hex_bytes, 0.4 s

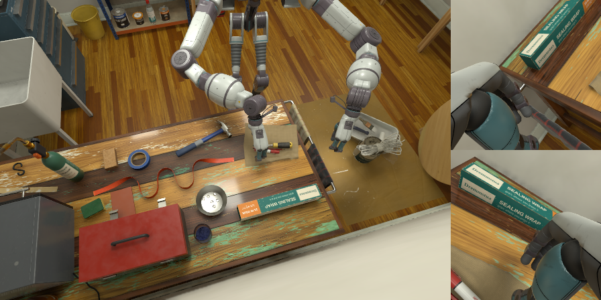R 170 1091 538, -1 100 -1, 14 -1 -99, 43, tips 21 27 153, 29 90 155, 6 90 154. L 551 1083 579, 0 100 -2, 21 2 98, 32, tips 21 -32 154, 30 -84 155, 6 -84 155. Base. Camera 1192, 0 90 44, 100 0 0

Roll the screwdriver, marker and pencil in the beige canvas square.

7EF8578287E57F176CCB780D8897DA7FF7927E78017B07F3B8B67C8307FA801860BBD8038017F3800800800800800800800800800
